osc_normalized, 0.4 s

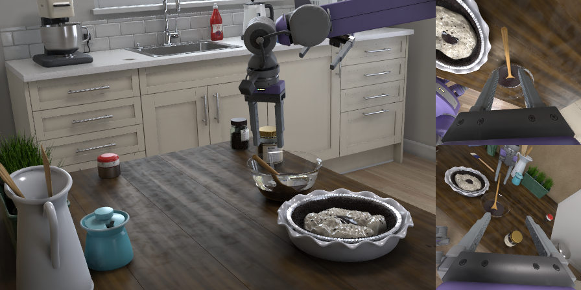R 436 -96 307, 37 77 -52, 92 -22 32, 80. L 503 233 173, -2 -12 -99, 99 -13 0, 44. Camera 245 1386 527, 30 -91 -29, -95 -30 -5

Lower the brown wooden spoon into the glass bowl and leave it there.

[0.000, 0.000, 0.000, 0.000, 0.000, 0.000, -1.00, 0.002, -0.025, 0.273, -0.373, 0.049, 0.001, -0.10]
